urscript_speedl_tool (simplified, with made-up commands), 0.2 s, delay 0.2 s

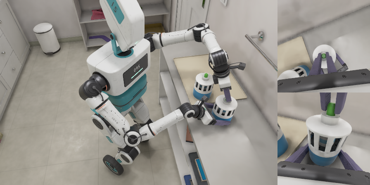R 413 940 704, 84 49 24, 27 0 -96, 107. L 411 795 705, 37 93 -5, -14 0 -99, 18. Base. Camera 964, -4 72 69, 100 5 0

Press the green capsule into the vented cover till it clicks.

right: speedl(in_tool([0.000, 0.000, 0.000, 0.00, 0.00, 0.00]), a=5)
right: rq_move(60)
left: speedl(in_tool([-0.007, 0.001, 0.014, 0.00, 0.00, 0.00]), a=5)
left: rq_move(236)
set_base([0.000, 0.000, 0.00])
